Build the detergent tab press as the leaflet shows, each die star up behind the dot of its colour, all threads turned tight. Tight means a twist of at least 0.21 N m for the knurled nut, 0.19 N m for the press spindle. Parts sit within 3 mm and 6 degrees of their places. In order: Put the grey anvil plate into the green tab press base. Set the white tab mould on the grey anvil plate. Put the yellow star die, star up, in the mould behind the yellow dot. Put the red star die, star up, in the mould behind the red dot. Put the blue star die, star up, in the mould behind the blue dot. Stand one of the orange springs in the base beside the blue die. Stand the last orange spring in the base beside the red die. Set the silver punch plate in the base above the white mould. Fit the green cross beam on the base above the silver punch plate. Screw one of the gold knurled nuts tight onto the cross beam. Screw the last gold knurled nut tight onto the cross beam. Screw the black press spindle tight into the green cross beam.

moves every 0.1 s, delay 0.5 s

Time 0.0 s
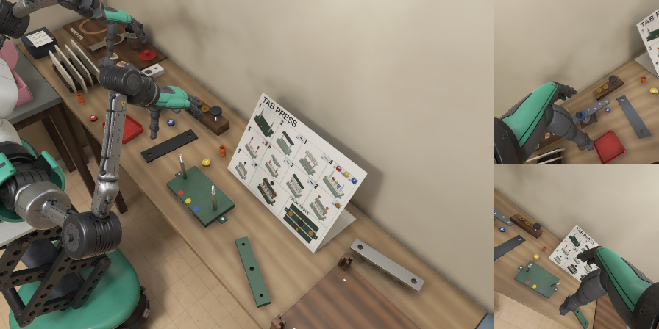C550 R456668426500600499573500568096t515488623i521606624m504606625r487607622l472604602e419682358 L411670513500600499427499432096t515512623i521394624m504394625r487393622l472396602e321656529

hold
R500501500 L500501500
Re498498497 Le499497501
Re497494494 Le497493502
Re495491492 Le495489502
Re495491491 Le495488502
Re495491491 Le496489502
R500500500e495491492 L500500501e496490502
Re496493495 L500500501e497492501
R500499500 Le499495500
R500499500
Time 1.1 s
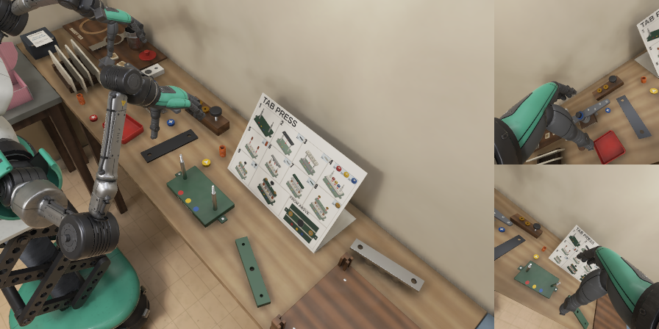C550 R456668426500600499573501569096t515488623i521606624m504606625r487607622l472604602e417679355 L411670513500600499427500432096t515512623i521394624m504394625r487393622l472396602e319652529

hold
hold
hold
hold
R498497505500497500500t500505501i500495501m500494500r500495500l500496502 L493493504
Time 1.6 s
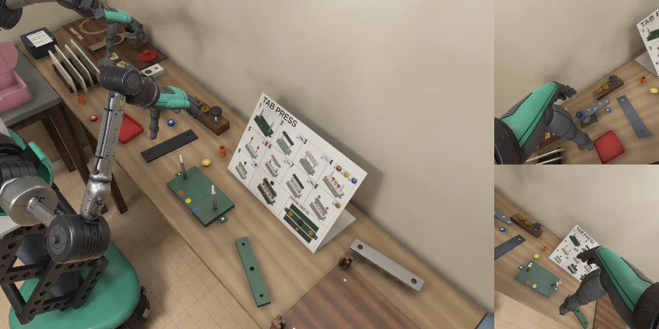C550 R456668426500600499573501569096t515488623i521606624m504606625r487607622l472604602e415676352 L411670513500600499427499432096t515512623i521394624m504394625r487393622l472396602e318649530

R495499512500493500500t500511501i500489501m500489500r500489500l500492504 L486489510
R491513522500488500500t500511501i500488501m500488500r500488500 L474496520
R489530530500483500500t500512500i500488500m500488500r500488500l500495502 L463508528
R488539533500481500500t500503500i500499500m500499500r500494500l501495503 L458514532e457512525
R488542534500481500500t500513500i500494500m500497500r500494500l501493503 L458515532
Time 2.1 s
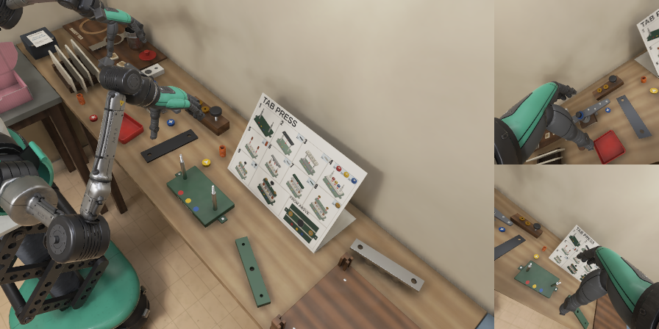C550 R456667427500600499572501570096t515489623i521604625m504605625r487605622l472603603e415676352 L410670514500600499427499432096t515512623i521394624m504394625r487393622l472396602e317649530

R488543533501481500500t500504500i500497500m500496500r500497500 L459515531
R487543533501481500500t500503500m500495500r500497500 L459516530
R488543533501481500500t500503500i500499500m500499500 L459516530
R488543533500480500500t500513499i500494500m500498500 L460517531
R488544533500480500500t500501500i500499500m500499500 L460517532e455519503
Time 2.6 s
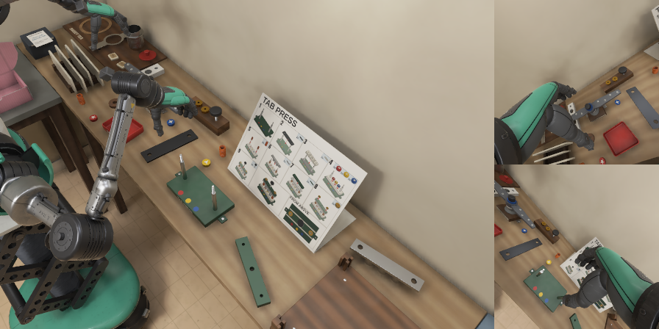C550 R450683442500600499548501588072t515504625i521591626m504592625r488590622l472593608e416678353 L391673528500600499427500432096t515512623i521394624m504394625r487393622l472396602e298654542

R488544534501481500500t500495500m500498500 L459517531
R488544533501481500500 L459516530
R488543533501481499500e513497527 L460516531
R488544533501481500500e513496530 L460516531
R488544533501481500500t500499500 L459517531
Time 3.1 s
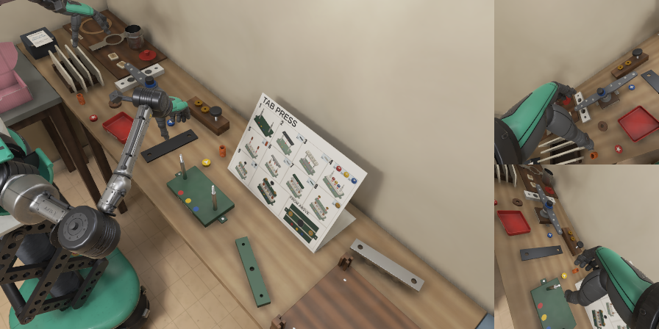C550 R444706460500600499513501599055t515516624i521584626m504587625r488587622l473589609e420679358 L370683545500600499427500432096t515512623i521394624m504394625r487393622l472396602e274666548

R488544533500481500500 L459517531
R488543534500481499500 L460516531
R488543534501481499500 L460516531
R489542532501481500500e507515544 L461516529
R491534526501484500500 L468513524
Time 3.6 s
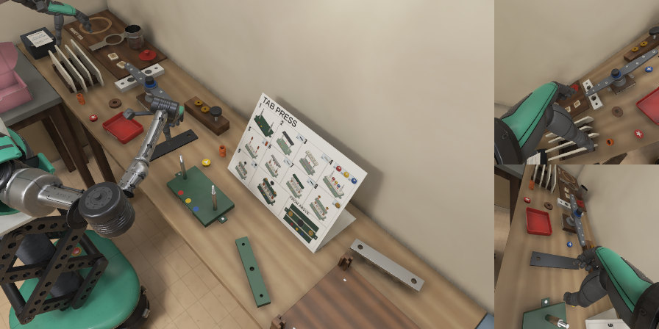C550 R438730478500600499478500598063t515508624i521586626m504586625r488587622l473589609e427678373 L348692562500600500427500432096t515512623i521394624m504394625r487393622l472396602e252678544

R493525519501489500500 L477509517
R496512510501494500500 L488504509
hold
L500499499501500500500
hold
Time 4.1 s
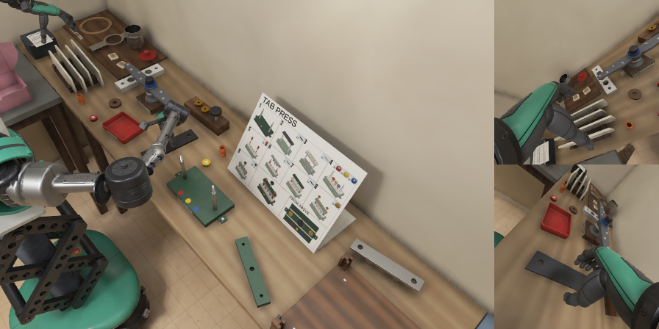C550 R432752495500600499447500585064t515508624i521586626m504586625r488587622l473589609e432685396 L327700578500600499427500432096t515512623i521394624m504394625r487393622l472396602e237687535

R500500500
hold
R500504500
R500512499
R500516499499501500500
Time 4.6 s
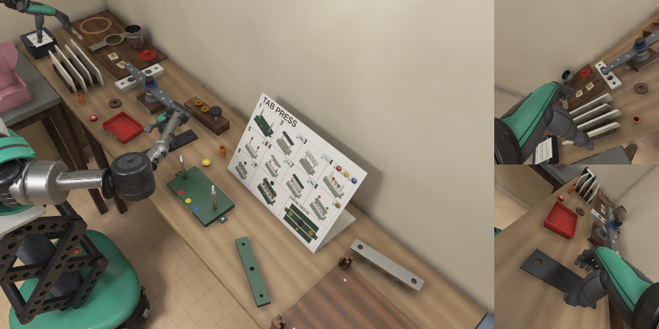C550 R431755497500600500442500582064t515508624i521586626m504586625r488587622l473589609e432687400 L324701580500600500427500432096t515512623i521394624m504394625r487393622l472396602e235688534

R499514499
R499510500
R500509500
R500506500
hold
R501504499
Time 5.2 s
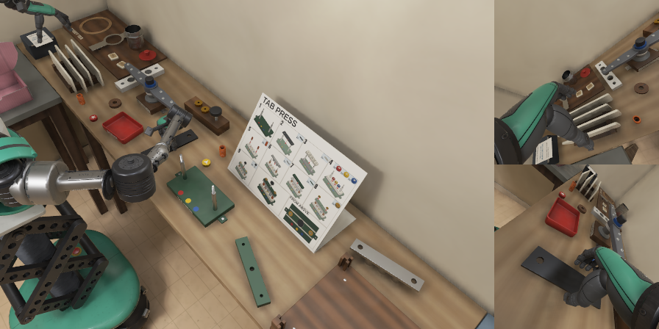C550 R431760497500600500443500582064t515508624i521586626m504586625r488587622l473589609e432689400 L324701580500600500427500432096t515512623i521394624m504394625r487393622l472396602e235688534

Rm500501500
Ri500501500
R500502499t500505500i500496500m500495500r500495500l500497500
R500500499
R500499499r500495500l500497500
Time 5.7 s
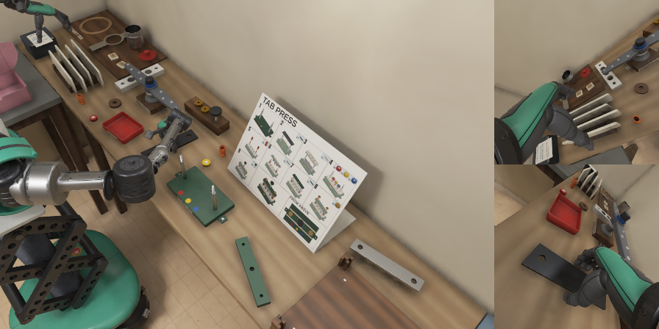C550 R430762497500600500443500582063t515508624i521586626m504586625r488587622l473589609e432690401 L324701580500600500427500432096t515512623i521394624m504394625r487393622l472396602e235688534

Rt500504500i500495500m500495500r500495500l500496500
Rt500504500i500495500m500495500r500495500l500496500
R501499500t500504500i500495500m500501500r500495500l500496500
R501498500t500499500i500495500m500502500r500495500l500496500
Rt500505500i500497500m500498500r500499500l500494500e500496501
Rt501518498i500492499m500494499r500498500
R499499500t501519497m500494499
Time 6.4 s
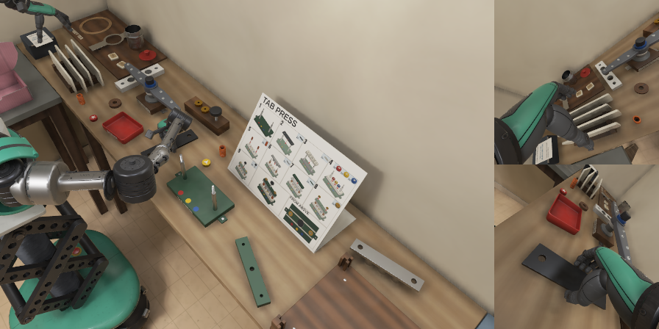C550 R430762497500600500443500582053t515513624i521581626m504580625r488580622l473583609e432690400 L324701580500600500427500432096t515512623i521394624m504394625r487393622l472396602e235688534

R499499500t501516497i500491498m500494499r500498499
Rt500508499i500494499l500497500
R500501500i500497500m500496500r500499500l500496500
Rt500506499i500496500
Rt500507499m500496500
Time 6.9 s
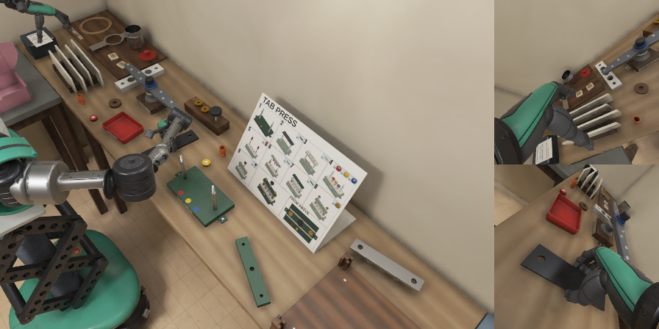C550 R431762497500600500443500582048t515516625i521578626m504578625r488576622l473576609e432689401 L324701580500600500427500432096t515512623i521394624m504394625r487393622l472396602e235688534

Rt501509499i500496500r500499500
Rt501510498i500496499r500498500
R500502499t501511498i500495499m500496499
Rt501513497r500498500
R500497499500502500500
R500487499500507500500t501515497i499493499m500495499r500498500
R500474500500512500500
R499464500500516500500t501516496i499491498m500493499r500498500
R499460500500518500500t502517496r500498500e497473486
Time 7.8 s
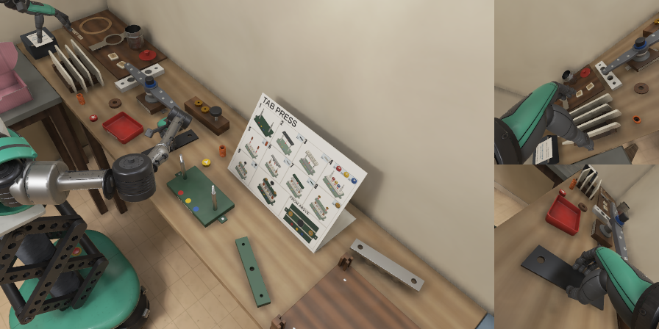C550 R431761497500600500443500582038t515521624i521572625m504575625r488572621l473572609e432689400 L324701580500600500427500432096t515512623i521394624m504394625r487393622l472396602e235688534

R500460499500518500500t502518495i500490498r500497499 Le500500500
R500462498500518500500t502520495i500489498m500492498r500498500
R501468495500519500500e495480486
R504468492500519500500t502522494i500488497r500501500e494479485
R504473487500519500500t502523493m500491497r500502500e493482482
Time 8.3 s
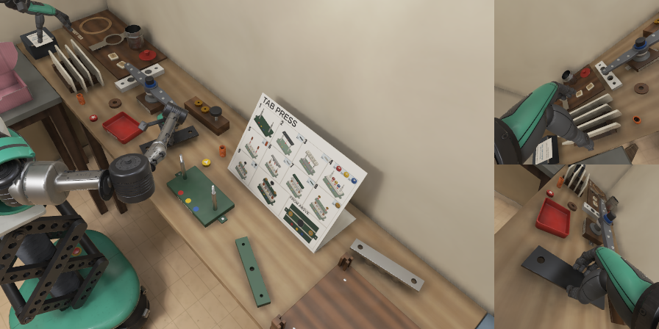C550 R431750497500600500460500592037t515522624i521573625m504576626r488569621l473572609e432681395 L324701580500600500427500432096t515512623i521394624m504394625r487393622l472396602e235687534

R505478483500519500500
R507482480500518500500t503525492i500486496r500499500
R509485477500518500500
R510490473500519500500
R510492471500519500500
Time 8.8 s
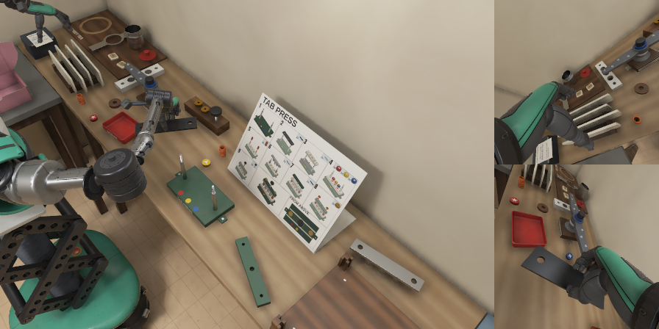C550 R432732494500600500494500600037t515522624i521573625m504576626r488568621l473572609e429670386 L324701580500600500427500432096t515512623i521394624m504394625r487393622l472396602e235687534

R510493470499518501500m500490497r500501500
R509493473499516501500
R508495479499513500500
R505497487500508500500
R502498495500503500500
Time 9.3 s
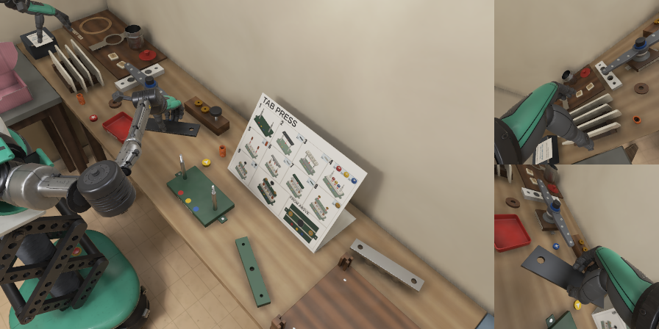C550 R436724482501600500529500596037t515523624i521573625m505577626r488567621l473572609e425670372 L324701580500600500427500432096t515512623i521394624m504394625r487393622l472396602e235688534

hold
hold
hold
B502500496
B508501483
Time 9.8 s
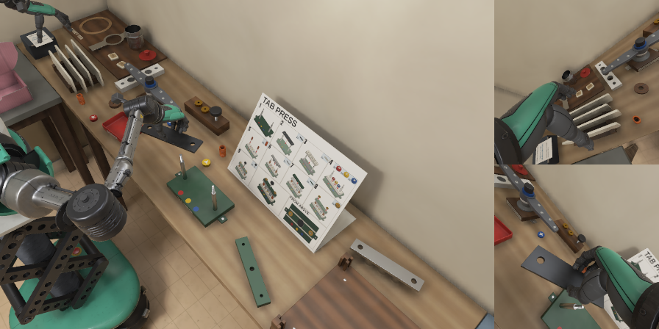C550 R440722471500600500550500587037t515523624i521573625m505577626r488568621l473572609e422673364 L324701580500600500427500432096t515512623i521394624m504394625r487393622l472396602e235688534

B515502466
B522503451
B528504440
L502501501 B531504435
B530503436
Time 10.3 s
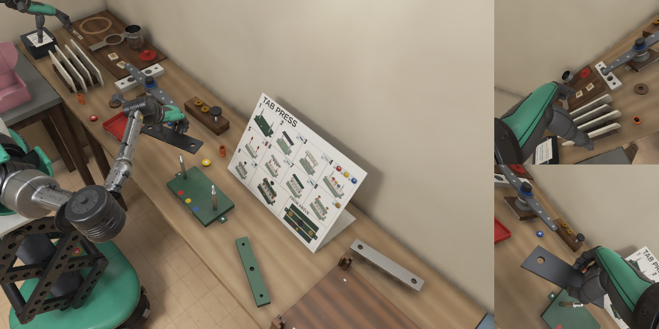C550 R441721469500600500551500586037t515523624i521573625m505577626r488568621l473572609e422673363 L327701581500600501425501433096t515512623i521394624m504394625r487393622l472396602e238688536

B526503442
B520502453
B513502469
B506501487
hold
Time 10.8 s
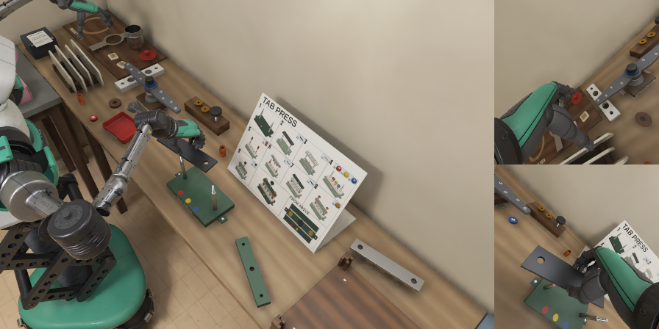C550 R457722452500600500569500573037t515523624i521573625m505577626r488568621l473572609e415673352 L370702585500600500413500451096t515512623i521394624m504394625r487393622l472396602e272688560

hold
hold
hold
hold
hold
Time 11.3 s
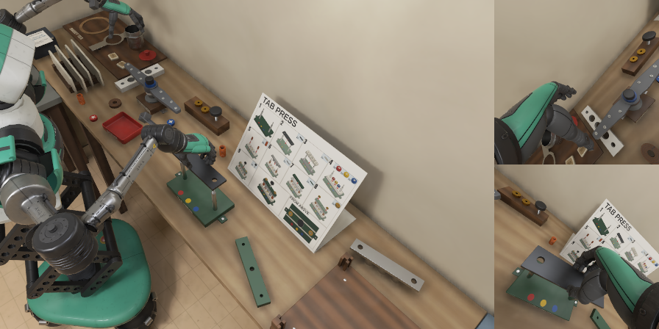C550 R463722442500600500576500566037t515523624i521573625m505577626r488568621l473572609e411673347 L389702583500600500408500460096t515512623i521394624m504394625r487393622l472396602e290688569

hold
hold
R499504496501502499500
R498510493502505499500
R498515495e497513493
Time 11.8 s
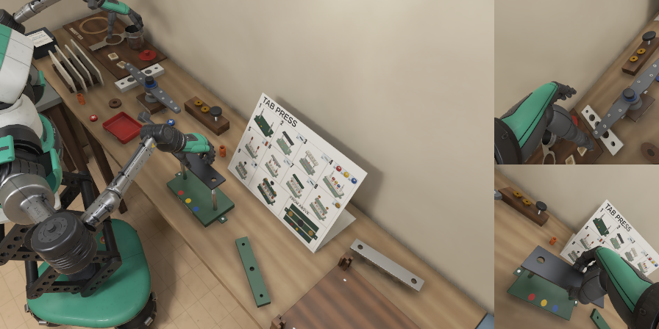C550 R462722442500600500576500566037t515523624i521573625m505577626r488568621l473572609e411673347 L389702583500600500408500460096t515512623i521394624m504394625r487393622l472396602e289688569

R499517498
R500517500
R500515500
R500509500
hold
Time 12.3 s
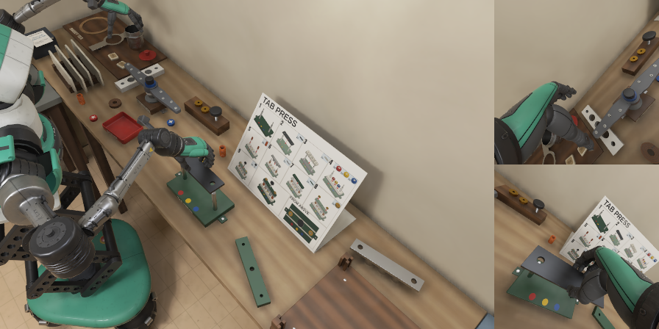C550 R462726441501600502578498562037t515523624i521573625m505577626r488568621l473572609e409677345 L389701583500600500408500460096t515512623i521394624m504394625r487393622l472396602e289688569

hold
hold
hold
R500500500
R500501500
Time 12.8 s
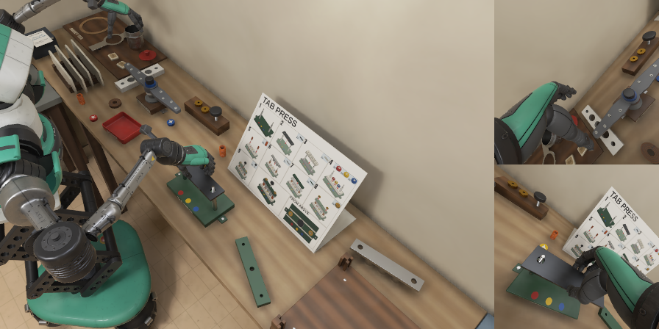C550 R462732440501600502578498562037t515523624i521573625m505577626r488568621l473572609e410679345 L389702583500600500408500460096t515512623i521394624m504394625r487393622l472396602e289688569

R500503500
R500504500
R500505500
R500505500
hold
R500500500
hold
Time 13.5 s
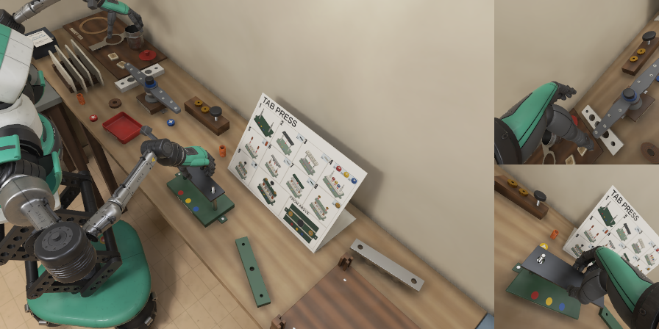C550 R462734440501600501578498562037t514523624i521573625m505577626r488568621l473572609e410679345 L389702583500600500408500460096t515512623i521394624m504394625r487393622l472396602e289688569

hold
R499509500
R499519501500501500500
R500526501
R500528500
R500529500
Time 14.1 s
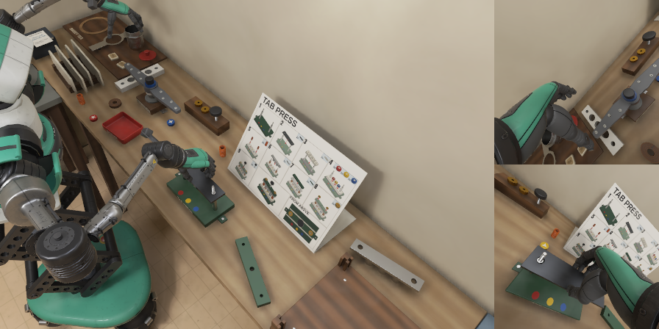C550 R462736441501600502578498562037t514523624i521573625m505577626r488568621l473572609e410679346 L389702583500600500408500460096t515512623i521394624m504394625r487393622l472396602e289688569

R500527500e503510503
R500521500e502512501
R500513500
R500505500
hold
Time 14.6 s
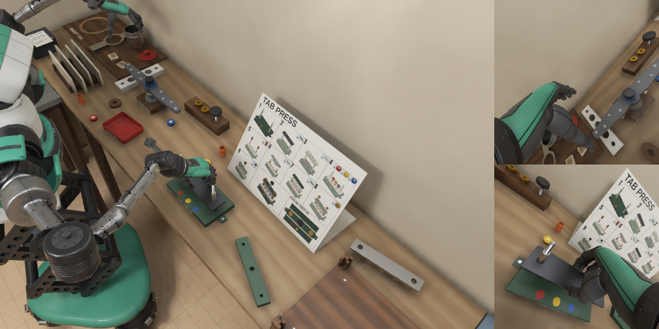C550 R462749441501600501579499562037t514523624i521573625m505577626r488568621l473572609e412682347 L389702583500600500408500460096t515512623i521394624m504394625r487393622l472396602e289688569

hold
hold
R499501500t503524493i499487497r500499500
Rt502516496i499492498m499495498r500503500l500504500
Rt502499500i499504500m499503499r500512501l500511501
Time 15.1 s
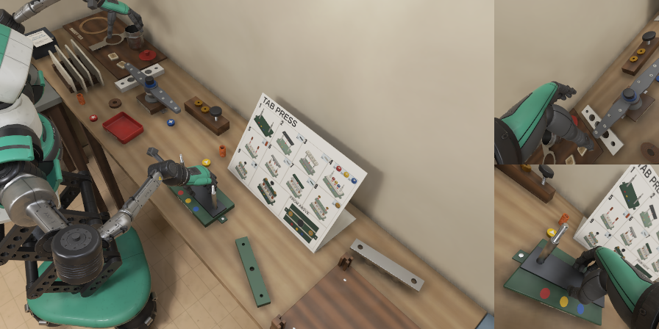C550 R462756441501600502579498562037t514523624i521573625m505577626r488568621l473572609e413685348 L389702583500600500408500460096t515512623i521394624m504394625r487393622l472396602e289688569

Rt501487501i500511501m500508500r500513501l500514500
Rt502484500i500513500m500509500r500512500l500508500
Rt501483500i500508500m500506500r500508500l500505499
Rt501492500m500502500
Rt500499500r500502500
R500498499t500502500
R500493499
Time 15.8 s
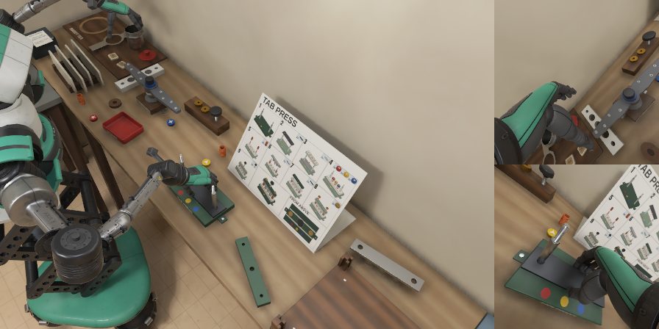C550 R462756441501600502579499562055t515514624i521583626m504584625r488581622l473585610e413685348 L389702583500600500408500460096t515512623i521394624m504394625r487393622l472396602e289688569

R500487500
R500485500
R500486500
R500492500
hold
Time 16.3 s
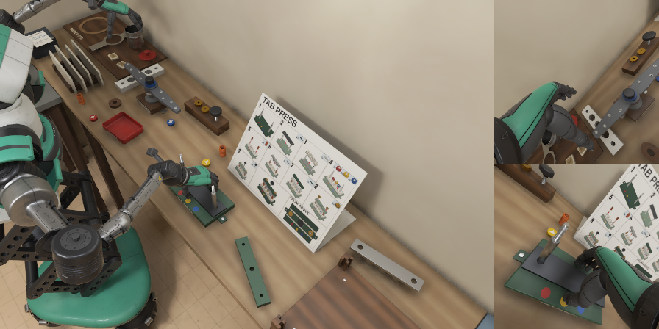C550 R462755441501600502579498562063t515508624i521585625m504586625r488586622l472588609e413685347 L389702583500600500408500460096t515512623i521394624m504394625r487393622l472396602e289688569

hold
hold
Lr500502500
Li501500500m501500500r500520501l501508504
Li502500500r501552487l503537506
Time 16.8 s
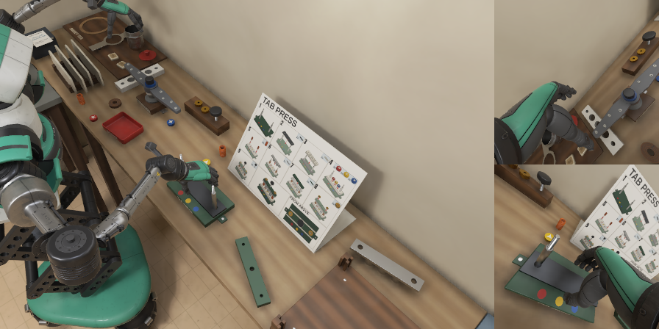C550 R462750441501600502579498562063t515508624i521585625m504586625r488586622l472588609e412684347 L389702583500600500408500460096t515512623i521394624m504394625r487393622l472396602e289688569

Li502500500m502500500r502562457l507561486
Lr502540448l506552460
Lr502513462l504525456
Lr501501488l500503475
R500499500 Lr500500498l501500492
R500497500 L500498500500501500500t500498501i500506501m500503500r500500497l500500495
R500486500 L500487500500505500500t500492501i500511501m500508500l500500496
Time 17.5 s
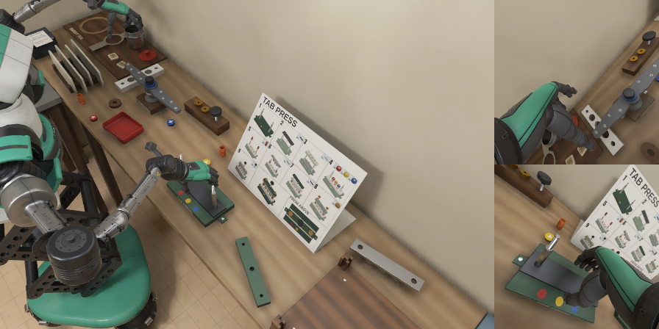C550 R462750441501600502579498562063t515508624i521585625m504586625r488586622l472588609e412684347 L389702583500600500408500460096t515512623i523394624m506394625r489460582l478458589e289688569

R500472499 L500477500500509500500t500489501i501514501m500512500
R501459493500501500500 L499484503500514500500t500488501i501506500m500512500
R503454485500502500500 L499499506500517500500t500495500i500504500m500505500
R505456474500504500500 L499510508500519500500t500495500i500502500m500505500
R507461465499506501500 L500517509500519500500i500501500m500502500
